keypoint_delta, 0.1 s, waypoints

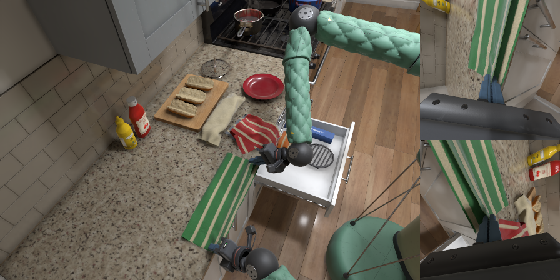R 99 906 636, -72 61 33, -50 -78 37, 2. L -64 912 300, -67 61 43, 53 79 -30, 2. Base. Camera 1366, -6 76 64, 100 8 0

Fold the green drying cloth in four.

R500500500497497501502504498 L504501499498498501503506499 B500500500
